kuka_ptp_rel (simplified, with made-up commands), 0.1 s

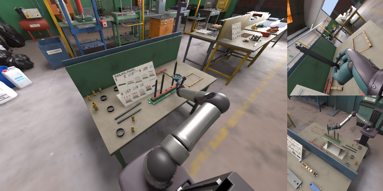R joints 82 71 45 76 -37 -34 78, 576 -559 199, 100 4 -1, 4 -100 -5, 0, tips 17 35 106, 19 57 109, 6 40 64, -10 43 56, -22 41 51. Torso joints 624. Base. Head -31 45. Camera 11 108 753, 61 -36 -71, -52 -86 0

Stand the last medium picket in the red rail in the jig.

PTP_REL {A1 -0.15, A2 0.44, A3 -0.10, A4 -0.31, A5 -0.23, A6 -0.15, A7 0.05}
